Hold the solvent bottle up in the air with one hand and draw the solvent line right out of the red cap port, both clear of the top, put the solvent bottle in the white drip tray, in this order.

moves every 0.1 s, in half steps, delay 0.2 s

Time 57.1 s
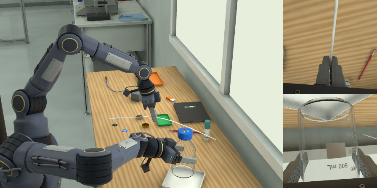C525 R544708566583542536460500592084e468658476 L515703626524597498510500600002e433608613

hold
R497498503
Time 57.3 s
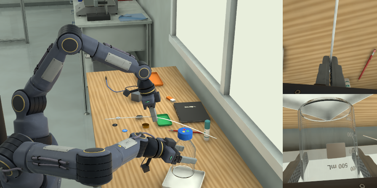C525 R544708566583542536460500592084e468658476 L515703626524597498510500600002e433608613

hold
hold
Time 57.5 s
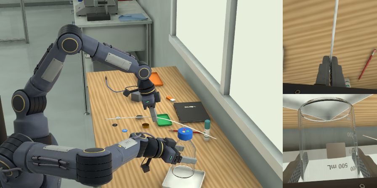C525 R545708566583542536460500592084e468658476 L515703626524597498510500600002e433608613

R497496501
hold
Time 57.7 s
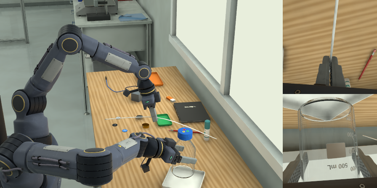C525 R544708567583542536460500592084e468658476 L515703626524597498510500600002e433608613

hold
hold
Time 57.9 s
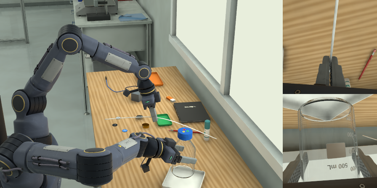C525 R544708567583542536460500592084e468658476 L515703626524597498510500600002e433608613

R497502501 L497514501
R497508501 L497534501
R497520501 L497562501
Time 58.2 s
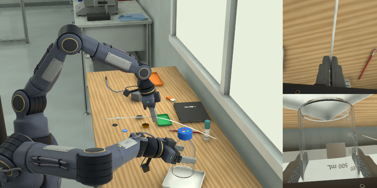C525 R544708567583542536460500592084e468658477 L515703626524597498510500600002e433608613

R497528501 L498582499
R497532501 L497592501e545540498
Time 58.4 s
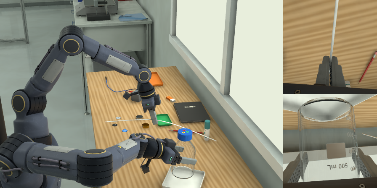C525 R544710567583542536460500592084e468660476 L515710626524597498510500600002e436610613

R496530500 L497592501e547544499
R496522500 L497574501
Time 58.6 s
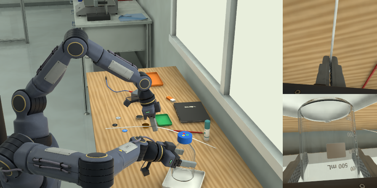C525 R544713567583542536460500592084e469662476 L515717625524597498510500600002e438612613

R496514500 L497554501
R498504499 L497534501
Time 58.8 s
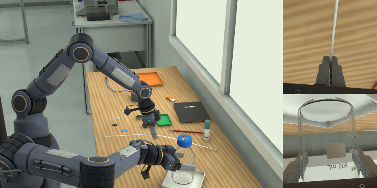C525 R544717567583542536460500592084e469665476 L515727626524597498510500600002e442616613

L498524499
L497510501
